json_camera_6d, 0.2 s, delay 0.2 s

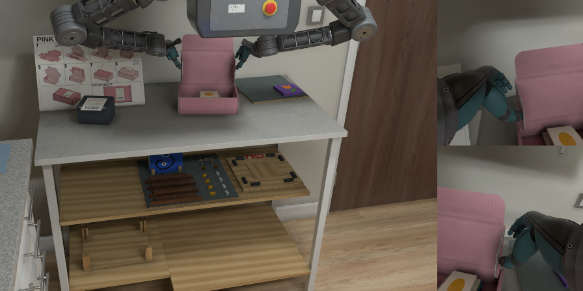R 81 -350 2046, -51 55 66, 9 -73 68, 57, tips 15 10 124, 21 82 125, 4 82 125, -13 82 122. L -170 -348 2016, 38 53 76, 24 73 -64, 57, tips 17 -9 124, 21 -82 125, 4 -82 125, -13 -82 122. Base. Camera 1732, 4 -88 -47
{"right": {"position": [0.081, -0.350, 2.046], "rotation": [-0.857, -0.402, -0.322, 0.088, -0.730, 0.677], "gripper": 0.057, "thumb": [0.015, 0.010, 0.124], "index": [0.021, 0.082, 0.125], "middle": [0.004, 0.082, 0.125], "ring": [-0.013, 0.082, 0.122]}, "left": {"position": [-0.170, -0.348, 2.016], "rotation": [0.892, -0.427, -0.147, 0.244, 0.730, -0.638], "gripper": 0.057, "thumb": [0.017, -0.009, 0.124], "index": [0.021, -0.082, 0.125], "middle": [0.004, -0.082, 0.125], "ring": [-0.013, -0.082, 0.122]}, "base": [0.000, 0.000, 0.000]}

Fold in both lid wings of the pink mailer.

{"right": {"position": [0.074, -0.346, 2.051], "rotation": [-0.827, -0.456, -0.328, -0.029, -0.549, 0.835], "gripper": 0.056, "thumb": [0.019, 0.011, 0.125], "index": [0.021, 0.082, 0.125], "middle": [0.004, 0.082, 0.125], "ring": [-0.013, 0.082, 0.122]}, "left": {"position": [-0.163, -0.346, 2.023], "rotation": [0.864, -0.476, -0.165, 0.149, 0.554, -0.819], "gripper": 0.055, "thumb": [0.018, -0.012, 0.124], "index": [0.021, -0.082, 0.125], "middle": [0.004, -0.081, 0.125], "ring": [-0.013, -0.082, 0.122]}, "base": [0.000, 0.000, 0.000]}
